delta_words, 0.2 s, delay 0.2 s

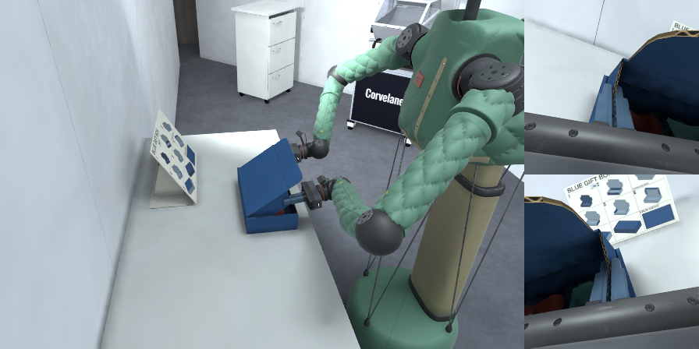R 44 881 1496, -99 14 -9, -7 10 99, 2. L 91 880 1175, -97 14 -20, -21 -10 97, 2. Base. Camera 1013, 0 55 84, 100 0 0

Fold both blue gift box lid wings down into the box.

R up 1 near 1 tipaway 0 open 20 L down 1 tipaway 0 close 2 B500500500
